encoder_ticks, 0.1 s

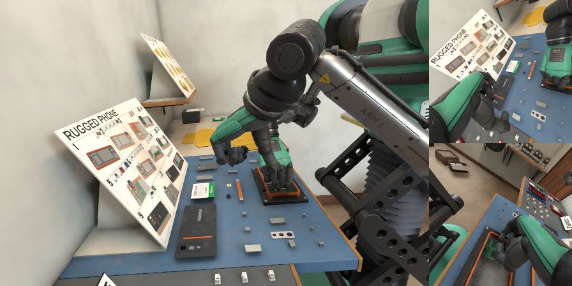R joints 20 23 -46 115 55 -81 -31, 288 38 26, -15 0 -99, 1 100 0, 0, tips 17 35 106, 19 55 108, 6 43 69, -10 41 61, -22 40 56. L joints 14 29 4 126 59 -99 -11, 404 198 167, -11 -11 -99, -75 66 1, 36, tips 15 -12 112, 15 -82 113, 6 -44 74, -10 -40 66, -22 -39 59. Torso joints 286. Base. Camera 450 574 349, 3 -95 -32, -100 0 -8
2273,2308,1527,3356,2677,1131,1691,0,17,35,106,19,55,108,6,43,69,-10,41,61,-22,40,56,2204,2374,2095,3478,2720,922,1920,36,15,-12,112,15,-82,113,6,-44,74,-10,-40,66,-22,-39,59,286,0,0,2048

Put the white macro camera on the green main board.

2264,2312,1532,3348,2673,1144,1693,0,18,38,105,19,52,107,6,43,69,-10,41,61,-21,40,56,2204,2374,2095,3478,2720,922,1920,36,15,-12,112,15,-82,113,6,-44,74,-10,-40,66,-21,-39,59,286,0,0,2048
